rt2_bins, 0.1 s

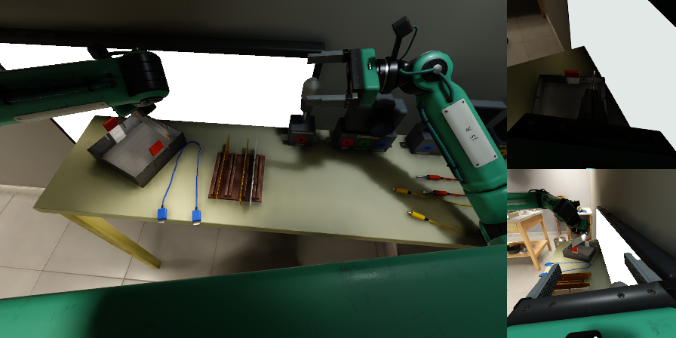R 546 -175 244, 24 96 -15, 96 -22 15, 110. L 622 256 145, 51 51 -69, 71 -70 0, 1. Camera 126 -8 545, 56 -6 -83, -10 -99 0

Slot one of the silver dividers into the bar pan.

0 128 128 128 128 128 128 0 131 135 120 127 129 136 255
